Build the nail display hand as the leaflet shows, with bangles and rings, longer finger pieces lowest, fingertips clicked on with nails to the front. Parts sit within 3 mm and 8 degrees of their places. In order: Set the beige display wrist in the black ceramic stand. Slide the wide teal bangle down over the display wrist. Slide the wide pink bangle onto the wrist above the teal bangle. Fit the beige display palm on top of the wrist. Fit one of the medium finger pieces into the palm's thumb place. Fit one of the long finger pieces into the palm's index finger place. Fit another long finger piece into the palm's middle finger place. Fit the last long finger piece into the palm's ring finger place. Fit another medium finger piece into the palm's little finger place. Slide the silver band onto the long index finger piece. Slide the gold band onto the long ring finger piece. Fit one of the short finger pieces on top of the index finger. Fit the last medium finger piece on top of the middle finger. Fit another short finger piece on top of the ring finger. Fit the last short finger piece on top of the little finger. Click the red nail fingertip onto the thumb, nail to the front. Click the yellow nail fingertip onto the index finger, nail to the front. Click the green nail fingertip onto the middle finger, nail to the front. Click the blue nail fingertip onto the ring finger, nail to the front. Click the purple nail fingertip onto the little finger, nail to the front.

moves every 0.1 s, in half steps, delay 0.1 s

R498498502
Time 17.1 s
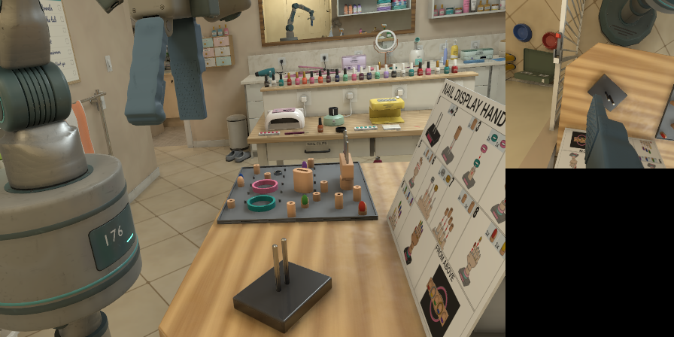C519 R480526369500600500526500596090e414429428

R498502502
R498514502e502518498
R499530504e502536500
R499546504e504548497
R498552502e504548497
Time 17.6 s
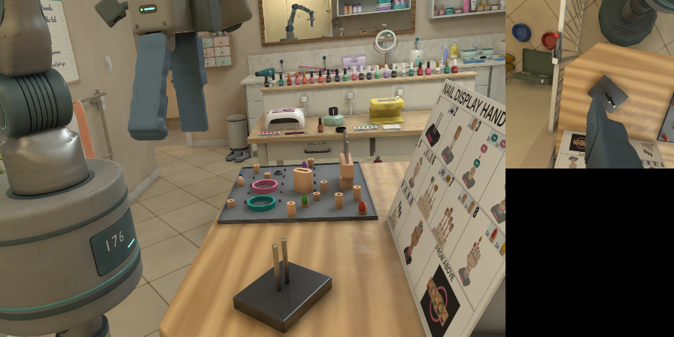C519 R480531369500600500526500596090e414432428

R498550502e504546497
R498544502e502546498
R499540504e502546500
R497542505e502546500
R498538502e502544500
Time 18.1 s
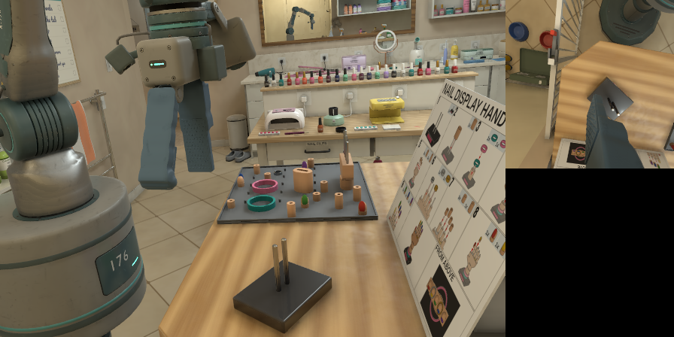C519 R480543369500600500526500596090e414444428

R498526502e500542500
R498510502
hold
hold
hold
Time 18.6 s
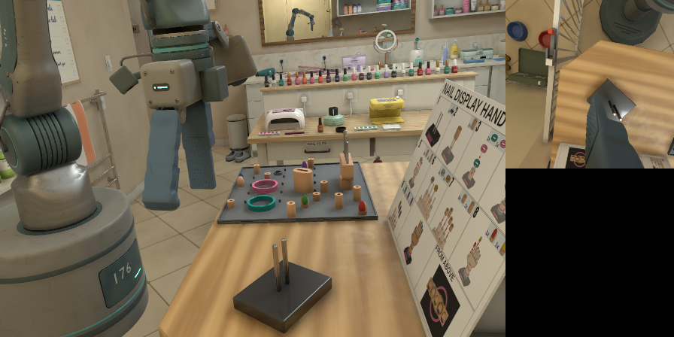C519 R480548369500600500526500596090e414451428

hold
R508506531500488500500
R519514562500474500460
R529520591500460500460
R530524601500450500460
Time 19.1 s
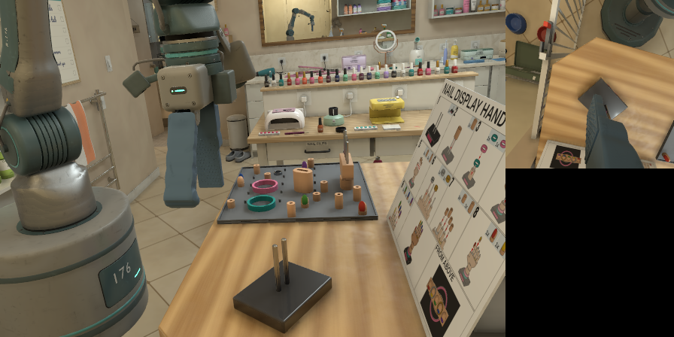C519 R483550376500600500515500599082e414450430

R533526606500440498475
R533526606500436498500
R533526608502432500500
R533528608502428500500
R533528606502424500500
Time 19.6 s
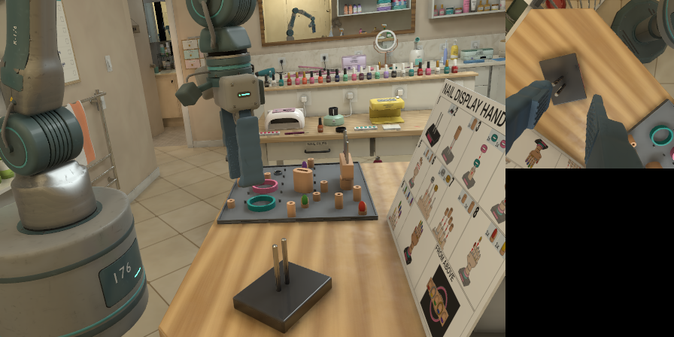C519 R492558403500600499461501592046e415449438

R533528606502422500500
R533528606502422500500
R535530606502420500500
R535528606502420500500
R535528604502420500500
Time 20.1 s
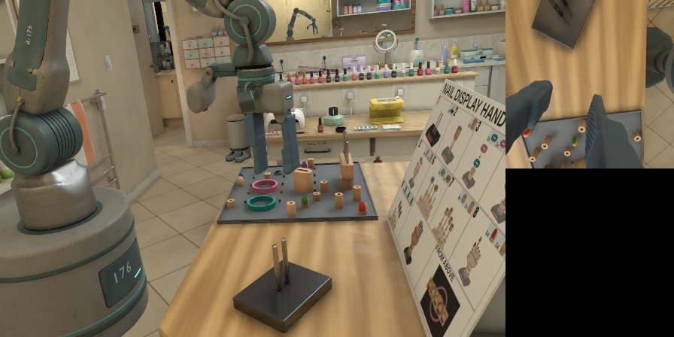C519 R501565430500600499411500545046e421450445

R533528604502420500500
R533530604502422500500
R533530606502424500500
R535530604502426500500
R535530604502430498500
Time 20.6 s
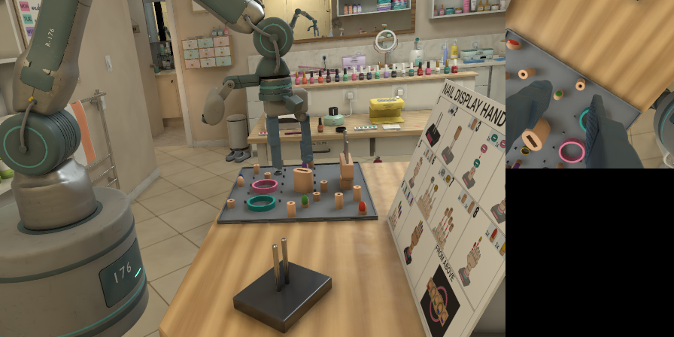C519 R510573456499600499402499478046e431454453

R535532604502434498500
R533532604502438500500
R534532600502444500500
R528528585502456500500
R521522566502468498500
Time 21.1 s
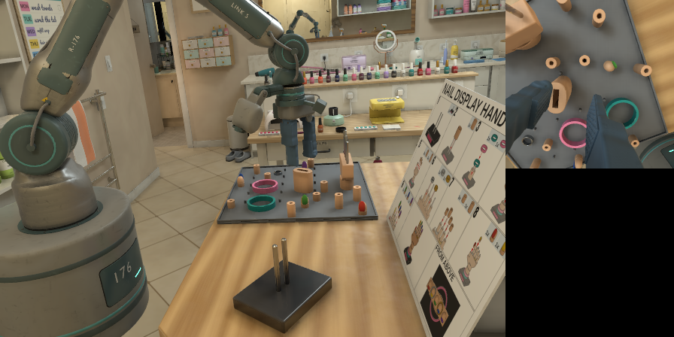C519 R518582483499600499428499430046e442461465

R511510537502484498500
R504502514502494498500
hold
hold
hold
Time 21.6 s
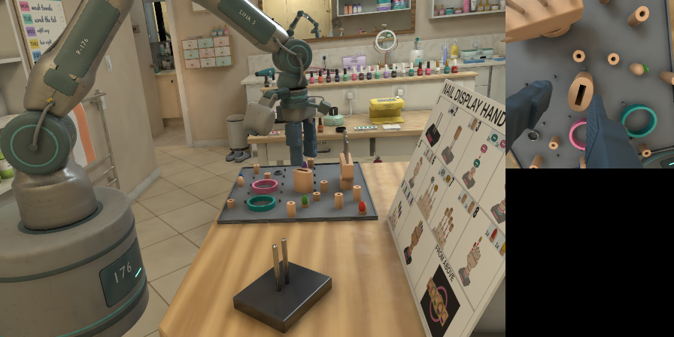C519 R521584490500600499436500423046e446465469

hold
R498496498
R495494497
hold
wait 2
R495518495
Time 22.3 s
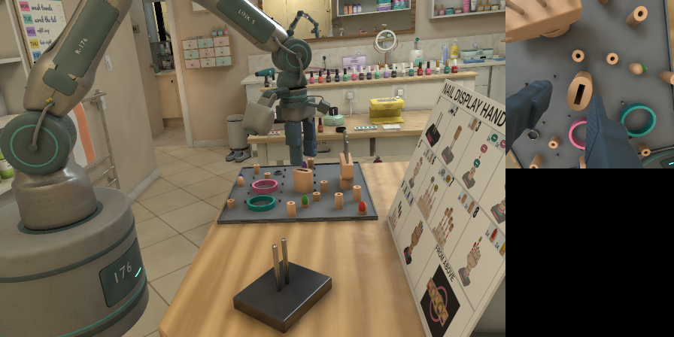C519 R521584489500600500436500423046e445464469

R493538491
R495550491
R497546496
R498532500
R501514504
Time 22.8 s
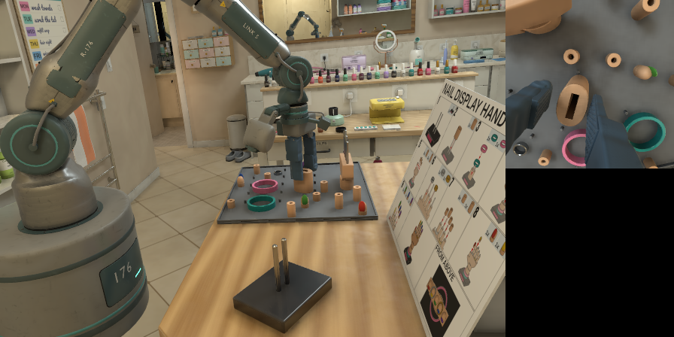C519 R520594488500600500436500423046e449468470

hold
hold
hold
R498498498500500500460
R498498498500500500460
R498496498500500500460
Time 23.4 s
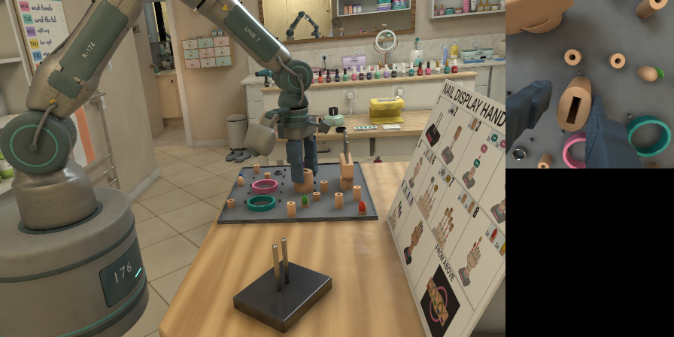C519 R521595489500600499436500423045e451469470

R496496499500500500461
hold
hold
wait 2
R497470492502504500500
R493446481502508500500
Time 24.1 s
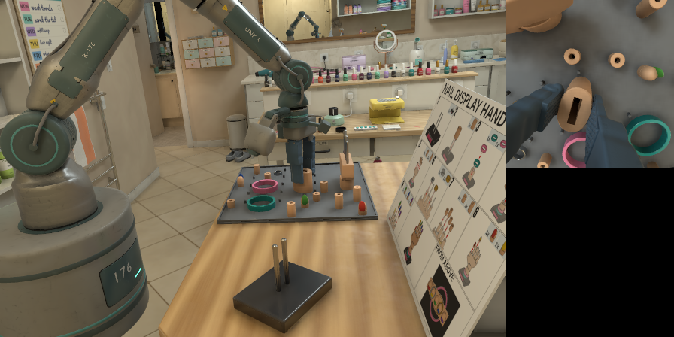C519 R520595489500600499436499423033e451469470

R487434451500520500500
R479444424500534500500
R477452406500544500500
R474458401498548502500
R472462399498550502500
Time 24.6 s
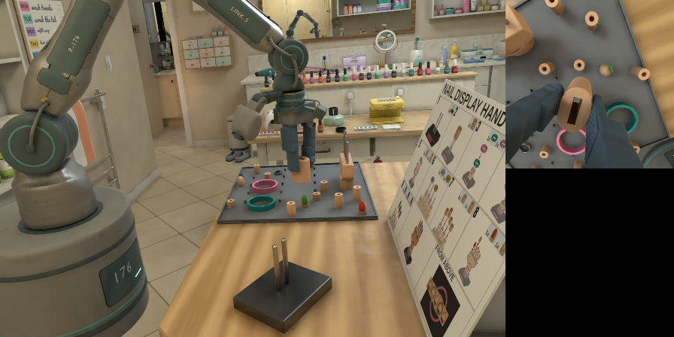C519 R517583475501600501421501439033e442461462

R474466399498554500500
R471468397498558500500
R473470397498560502500
R473472397498560502500
R473474397498560502500
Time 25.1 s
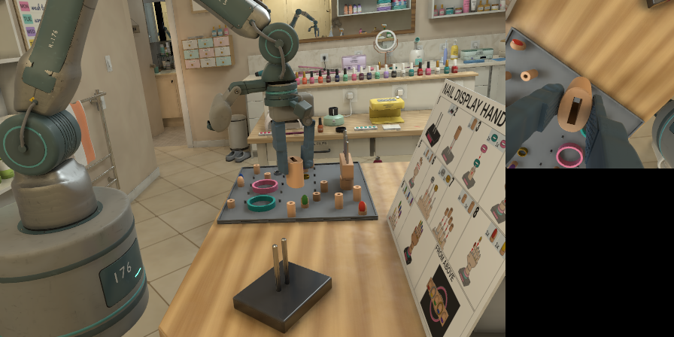C519 R511574449500600500401500483033e433455452

R473474397498558500500
R471478397500558500500
R473480397500554500500
R473482395498552502500
R473484395498548502500
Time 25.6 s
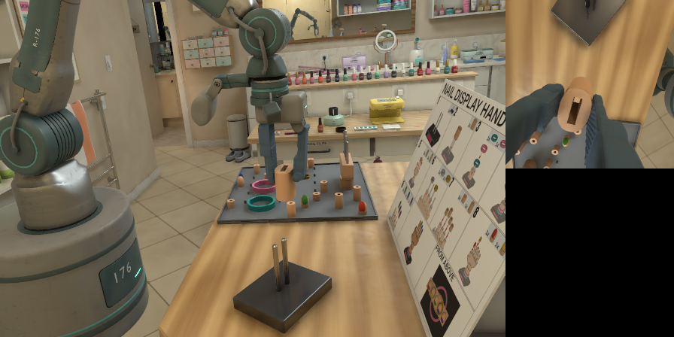C519 R504569423499600501406499534033e427453442

R474488399498544500500
R478492414498534500500
R483494436498522500500
R489496465498512500500
R494496489498504500500
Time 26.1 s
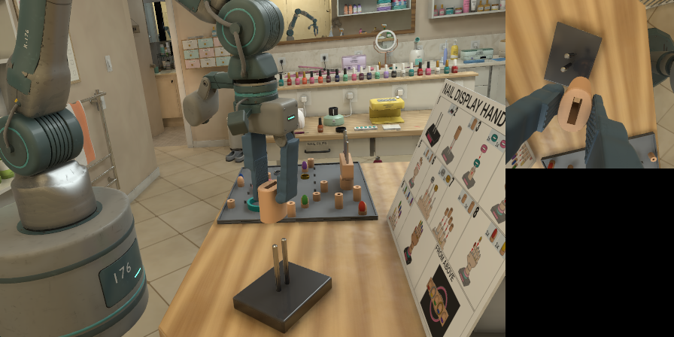C519 R499567400499600502423498564033e426454434

R498498500
hold
hold
hold
R499496504
hold
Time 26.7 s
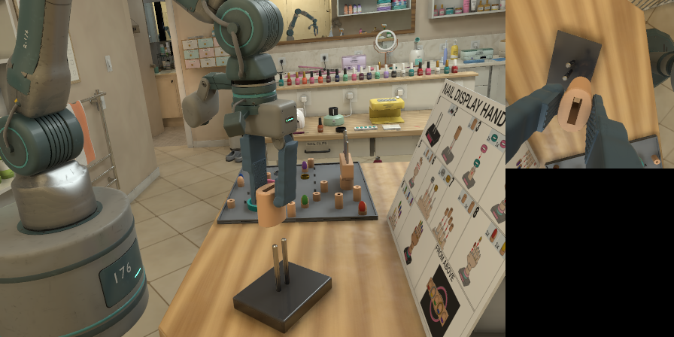C519 R498567398499600501424498565033e426454434

R499498504
hold
hold
hold
R500498488
R504500471
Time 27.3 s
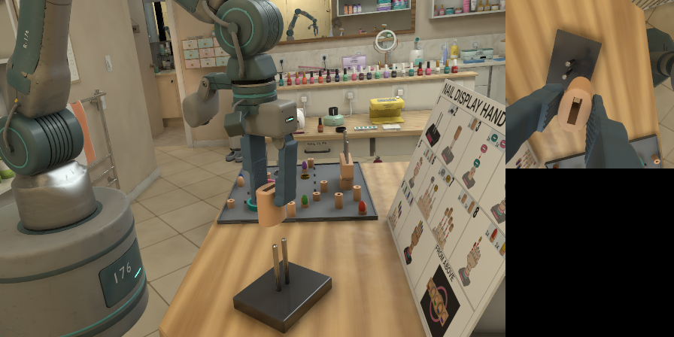C519 R499567399499600501424498565033e426454434

R505504461498502500500
R505510461
R502516473498502498500
R502520486
R499520496
